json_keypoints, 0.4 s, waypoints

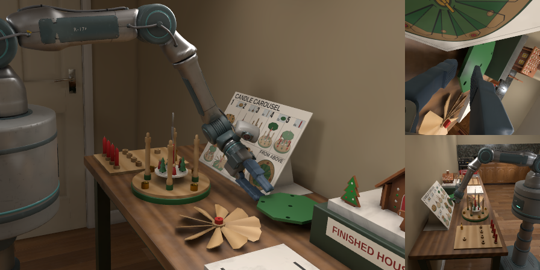R 634 -395 46, 4 -85 -53, 3 -53 85, 30. Base. Camera -234 -1080 481, 64 72 -25, 75 -66 5
{"arm": {"points": [629.8, -293.6, 109.7, 633.4, -382.1, 24.9, 634.7, -408.7, 67.7]}, "base": [0.0, 0.0, 0.000]}

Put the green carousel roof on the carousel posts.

{"arm": {"points": [624.5, -314.7, 97.0, 628.5, -403.2, 12.2, 629.7, -429.8, 54.9]}, "base": [0.1, 0.0, 0.000]}
